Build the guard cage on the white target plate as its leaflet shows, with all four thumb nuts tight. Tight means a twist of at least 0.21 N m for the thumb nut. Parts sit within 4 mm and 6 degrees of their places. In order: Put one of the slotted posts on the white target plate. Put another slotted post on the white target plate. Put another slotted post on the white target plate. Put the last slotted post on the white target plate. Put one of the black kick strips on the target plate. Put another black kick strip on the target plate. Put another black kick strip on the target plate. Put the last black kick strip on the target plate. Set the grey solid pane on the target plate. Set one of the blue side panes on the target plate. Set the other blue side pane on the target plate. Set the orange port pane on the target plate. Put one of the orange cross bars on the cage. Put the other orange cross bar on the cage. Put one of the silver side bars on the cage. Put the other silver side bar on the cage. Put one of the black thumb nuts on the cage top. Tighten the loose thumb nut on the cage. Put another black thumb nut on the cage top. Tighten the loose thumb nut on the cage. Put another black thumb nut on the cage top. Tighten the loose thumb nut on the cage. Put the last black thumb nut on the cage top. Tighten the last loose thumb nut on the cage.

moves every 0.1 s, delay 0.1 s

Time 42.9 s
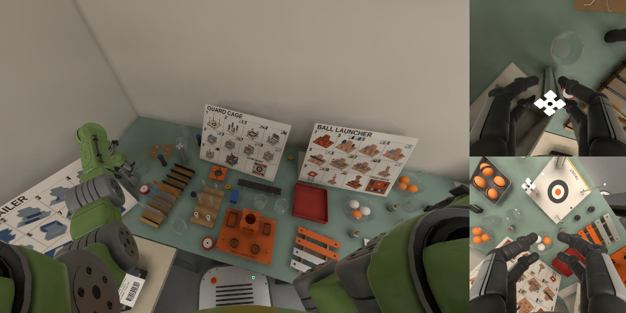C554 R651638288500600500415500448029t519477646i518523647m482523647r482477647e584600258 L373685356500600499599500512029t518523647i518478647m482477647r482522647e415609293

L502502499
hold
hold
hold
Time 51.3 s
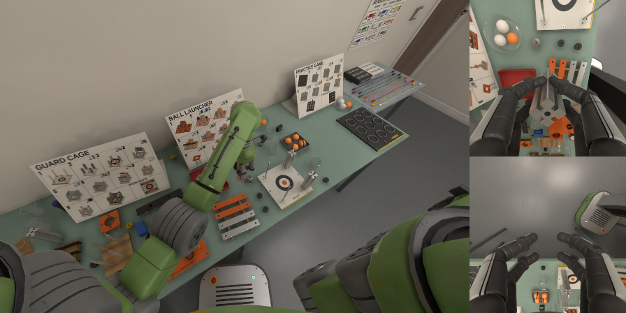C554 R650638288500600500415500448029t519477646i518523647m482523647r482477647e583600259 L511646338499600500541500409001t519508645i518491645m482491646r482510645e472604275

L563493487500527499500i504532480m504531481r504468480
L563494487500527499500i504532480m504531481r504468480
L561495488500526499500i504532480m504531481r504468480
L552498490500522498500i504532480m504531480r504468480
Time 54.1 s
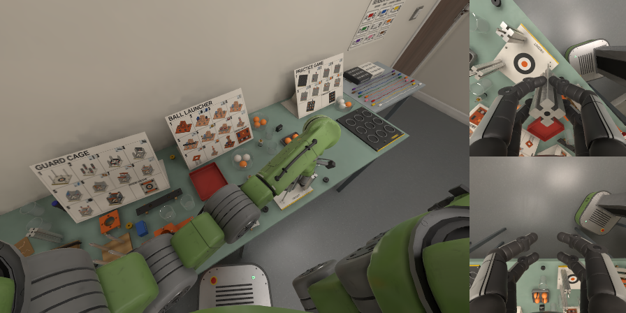C554 R650638288500600500415500448029t519477646i518523647m482523647r482477647e582600259 L557651330500600501473501404001t519508646i518491645m482491646r482510645e499599280

L499501498i504532480m505531481r504468480
L499500498i504532480m505531481r504468480
Li505532480m505531481r504468480
Li505532480m505531481r505468480
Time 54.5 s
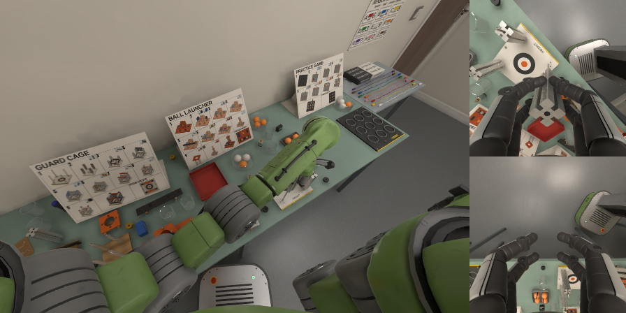C554 R650638288500600500415500448029t519477646i518523647m482523647r482477647e582600259 L557652330500600500473500404001t519508646i518491645m482491646r482510645e498600280

Li505532480m505531481r505468480
L499502498i505532480m505531481r505468480
L499506499i505532480m505531481r505468480
L499513499i505532480m505531481r505468480
L498521499i505532480m505531481r505468480
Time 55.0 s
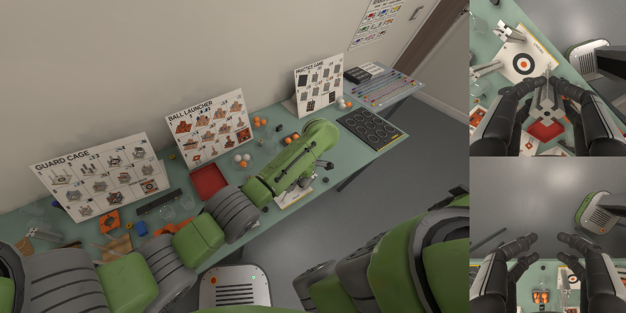C554 R650638288500600500415500448029t519477646i518523647m482523647r482477647e582600259 L557654330500600501473501404001t519508646i518491645m482491646r482510645e498601280

L499531498i505532480m505531481r505468480
L499537499i505532480m505531480r505468479
L499540499i505532480m505531480r505468479
L499541499i505532480m505531481r505468480
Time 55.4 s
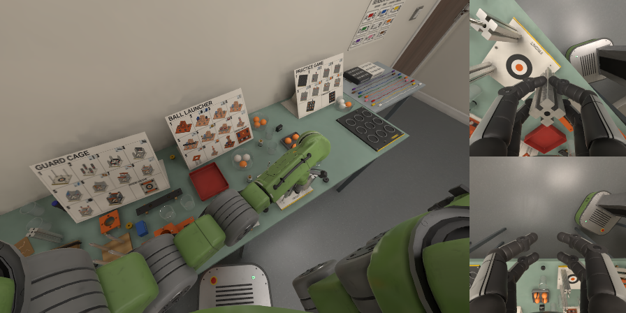C554 R650638288500600500415500448029t519477646i518523647m482523647r482477647e582600259 L557669330500600500473500404001t519508646i518491645m482491646r482510645e498606280

L499537499i505531480m505531481r505467480
L499529499i505531480m505531481r505467480
L499519499i505531480m505531481r505467480
L499511499i505531480m505531481r505467480
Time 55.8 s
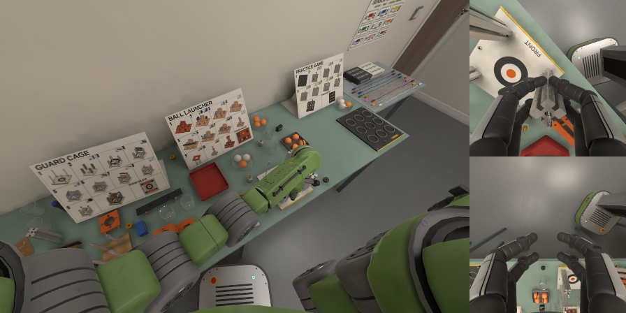C554 R650638288500600500415500448029t519477646i518523647m482523647r482477647e582600259 L557684330500600500473500404001t519508646i518491645m482491646r482510646e498611280

L499505499i505531480m505531480r505467479
Li505531480m505531480r505467479
Li505531480m505531480r505467479
Li505531480m505531480r505467479
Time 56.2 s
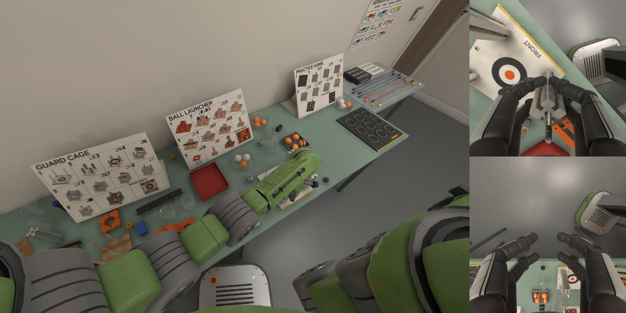C554 R650638288500600500415500448029t519477646i518523647m482523647r482477647e582600259 L557686331500600501473501404001t519508646i518491645m482491645r482510645e499612281

Lt497482490i503527484m503527484r503471483
Lt499492497i502512495m502512495r502487495
Lt500501500i500499500m500499500r500500501
Lt500501500r500501500
L499501499t499501500i500498500m500498500r500501500
Lt499502500i500498500m500498500r500501499
L498500498t499504500i500496500m500496500r500503500
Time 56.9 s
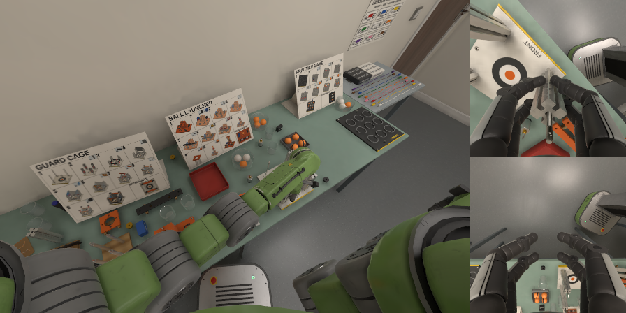C554 R650638288500600500415500448029t519477646i518523647m482523647r482477647e582600259 L557686331500600501473501404005t520511646i518489646m482489646r482513647e499611280

L498493498t499511499i500489500m500489500r500510499
L499482499499500500500t499513500m500489501r500512500
L499465499t500508500m500493500r500507500
L498451499t500502501i500497501r500502501
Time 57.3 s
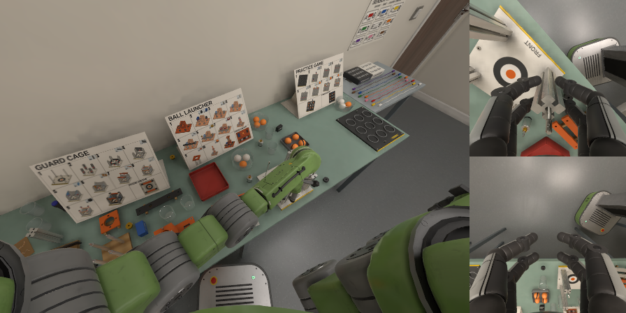C554 R650638288500600500415500448029t519477646i518523647m482523647r482477647e582600259 L557683330500600500473500404024t518521646i518481646m482480646r482521646e498611280

L499441499
L499436499t500499500r500499500
L499436498m500500501r500499500
L499440499
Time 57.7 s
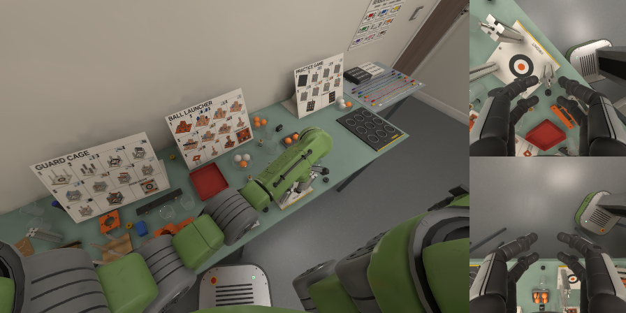C554 R650638288500600500415500448029t519477646i518523647m482523647r482477647e582600259 L557659330501600500472501404030t518523647i518477647m482478646r482523647e498602280

L499453499
L498469499
L499484499
L499494499
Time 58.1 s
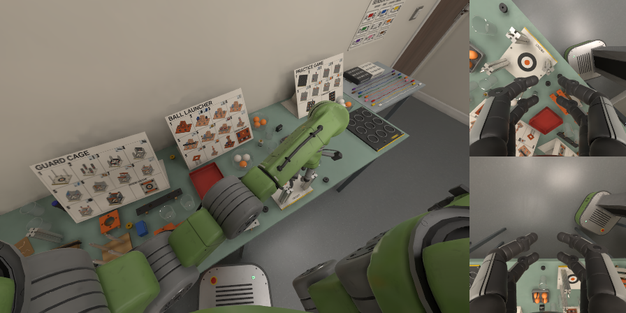C554 R650638288500600500415500448029t519477646i518523647m482523647r482477647e582600259 L557639330500600500473500404029t518523646i518478647m482477647r482523647e499591281

hold
hold
R499500499 L498500498
R499505499e502506501 L498505498e501506500
R499513498e501514501 L499513499e502514501
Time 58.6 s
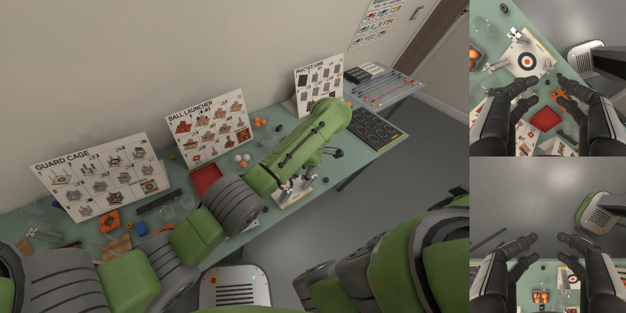C554 R650638288500600500415500448029t519477646i518523647m482523647r482477647e582600259 L557638330500600500473500404029t518523646i518478647m482477647r482523647e499589281

R499520498e501521500 L499521499e502520501
R499525499e501525501 L499525499e501523500
R499525499e501526501 L499525499e501524500
R499522499e501524501 L499522499e501523500
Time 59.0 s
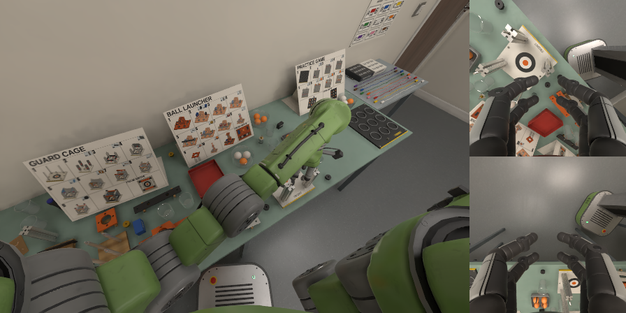C554 R650639288500600500415500448029t519477646i518523647m482523647r482477647e582601259 L557639330500600500473500404029t518523646i518478647m482478647r482523647e499590281

R499521499e501522501 L499521498e501521500
R498519499e501521501 L499520498e501520500
R498519499e501521501 L499519499e501520501
R499517499e502519501 L499517499e501519501
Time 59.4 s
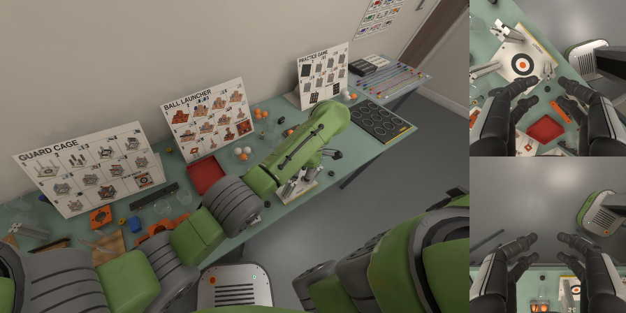C554 R650640288500600500415500448029t519477646i518523647m482523647r482477647e582601259 L557639330500600500473500404029t518523646i518478647m482478647r482523647e499590281

R499511499e503514501 L498511499e502514501
Re503506501
hold
hold
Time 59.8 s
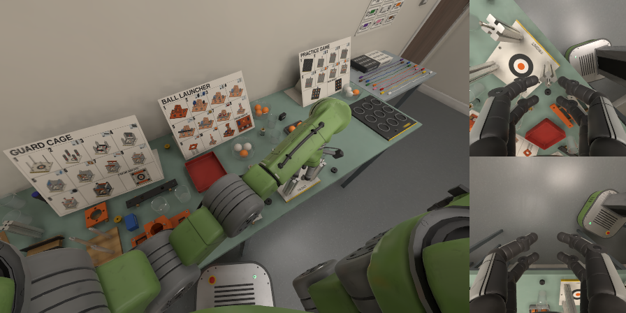C554 R650639288500600500415500448029t519477646i518523647m482523647r482477647e582601259 L557638330500600500473500404029t518523646i518478647m482478647r482523647e499590281

L499500498
hold
L496500499
L486500500
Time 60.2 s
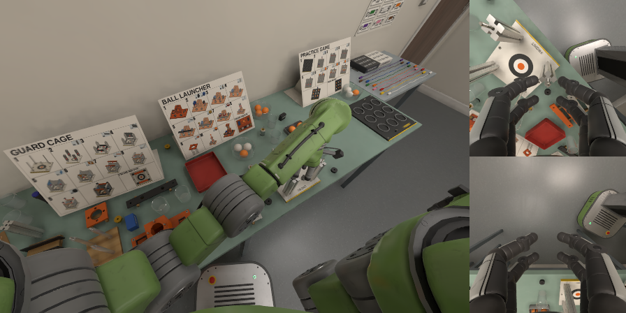C554 R650639288500600500415500448029t519477646i518523647m482523647r482477647e582601259 L557638330500600500473500404029t518523646i518478647m482478647r482523647e499590281

L472499502
L454500504
L440500507
L433501509
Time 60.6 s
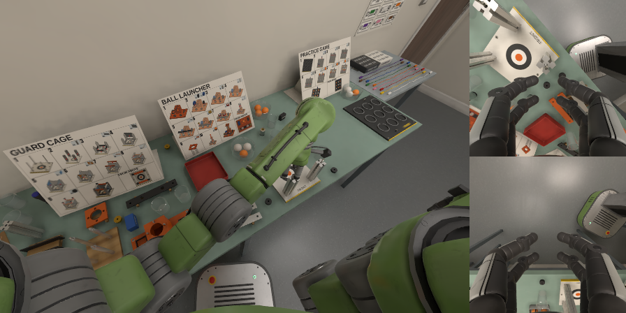C554 R649639288500600500415500448029t519477646i518523647m482523647r482477647e582601259 L545638332500600500473500404029t518523646i518478647m482478647r482523647e491593279

L432502511
L432502513e468510496
L433501514e470509498
L433502515e472507497
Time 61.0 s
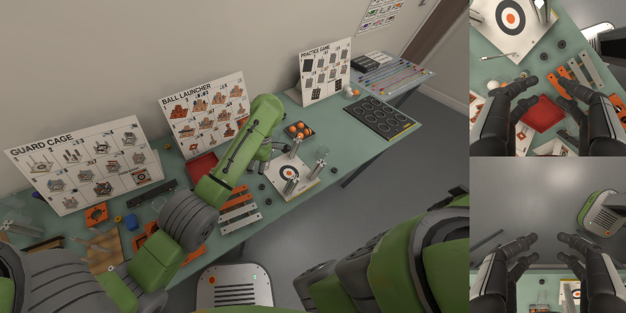C554 R650638288500600500415500448029t519477646i518523647m482523647r482477647e583600259 L517638337501600500472501404029t518523646i518478647m482478647r482523647e475598275

L432501515e474505499
Re501500500 L431501514e475506501
L431501513
L431501511
